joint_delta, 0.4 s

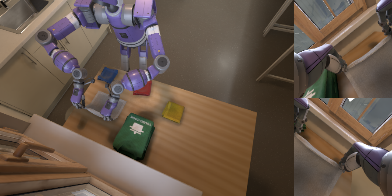R joints 115 42 -112 105 27 -62 95, 604 -155 924, 25 -3 -97, 96 -10 25, 0, tips 15 40 125, 21 52 126, 6 51 125, -12 47 121. L joints 90 30 -74 88 33 -52 47, 647 39 924, 24 -8 -97, -91 33 -25, 0, tips 16 -39 125, 22 -51 126, 6 -49 124, -13 -47 122. Torso joints 441. Base. Camera 887 414 1816, -41 -16 -90, -20 98 -8

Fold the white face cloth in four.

R434466496397433563528500t507545472i497471484m499487492r500500500 L463445497379451584501500t506453471i496530484m499512493r500500500 B500500500
